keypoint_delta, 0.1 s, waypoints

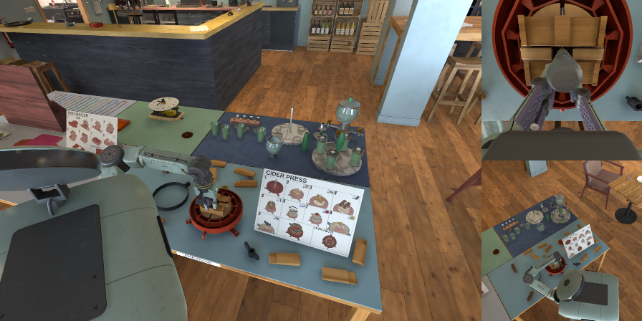R -160 829 748, 5 99 15, 95 0 -31, 19. Base. Camera 952, -2 62 79, 100 4 0

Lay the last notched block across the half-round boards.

R500501500490499503510499497 B500500500
